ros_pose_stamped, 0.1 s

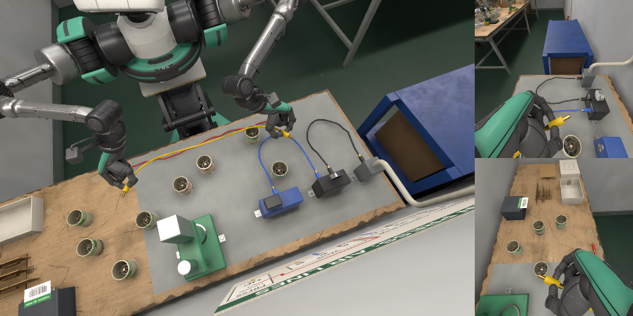R 528 -185 1024, 59 19 -78, -31 -84 -44, 0, tips 18 36 106, 18 57 108, 7 45 63, -10 42 56, -22 42 51. L 532 278 1010, 53 0 -85, 32 -93 19, 0, tips 18 -36 105, 19 -57 108, 7 -45 63, -10 -43 56, -22 -42 51. Base. Camera 804 84 1609, -39 6 -92, 34 94 -8
right_pose: {position: {x: 0.5279, y: -0.1851, z: 1.0244}, orientation: {x: -0.918, y: 0.221, z: -0.281, w: 0.172}}
right_gripper: {position: 0.0003}
right_thumb: {thumb_x: 0.0176, thumb_y: 0.0356, thumb_z: 0.1057}
right_index: {index_x: 0.0185, index_y: 0.0569, index_z: 0.1078}
right_middle: {middle_x: 0.0066, middle_y: 0.0449, middle_z: 0.0629}
right_ring: {ring_x: -0.0098, ring_y: 0.0420, ring_z: 0.0563}
right_little: {little_x: -0.0219, little_y: 0.0415, little_z: 0.0513}
left_pose: {position: {x: 0.5316, y: 0.2785, z: 1.0095}, orientation: {x: 0.944, y: 0.184, z: 0.269, w: 0.050}}
left_gripper: {position: 0.0003}
left_thumb: {thumb_x: 0.0184, thumb_y: -0.0358, thumb_z: 0.1053}
left_index: {index_x: 0.0188, index_y: -0.0572, index_z: 0.1076}
left_middle: {middle_x: 0.0066, middle_y: -0.0451, middle_z: 0.0626}
left_ring: {ring_x: -0.0101, ring_y: -0.0425, ring_z: 0.0561}
left_little: {little_x: -0.0220, little_y: -0.0420, little_z: 0.0508}
base: {forward: 0.0000, left: 0.0000, turn_left: 0.000}

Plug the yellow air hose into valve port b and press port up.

right_pose: {position: {x: 0.5553, y: -0.1490, z: 1.0155}, orientation: {x: -0.938, y: 0.158, z: -0.241, w: 0.192}}
right_gripper: {position: 0.0000}
right_thumb: {thumb_x: 0.0207, thumb_y: 0.0597, thumb_z: 0.0890}
right_index: {index_x: 0.0239, index_y: 0.0327, index_z: 0.0897}
right_ring: {ring_x: -0.0099, ring_y: 0.0422, ring_z: 0.0560}
right_little: {little_x: -0.0216, little_y: 0.0415, little_z: 0.0513}
left_pose: {position: {x: 0.5580, y: 0.2430, z: 0.9804}, orientation: {x: 0.967, y: 0.110, z: 0.230, w: -0.007}}
left_gripper: {position: 0.0000}
left_thumb: {thumb_x: 0.0209, thumb_y: -0.0596, thumb_z: 0.0890}
left_index: {index_x: 0.0237, index_y: -0.0337, index_z: 0.0897}
left_middle: {middle_x: 0.0067, middle_y: -0.0443, middle_z: 0.0632}
left_ring: {ring_x: -0.0105, ring_y: -0.0420, ring_z: 0.0567}
left_little: {little_x: -0.0216, little_y: -0.0420, little_z: 0.0507}
base: {forward: 0.0001, left: 0.0000, turn_left: 0.000}
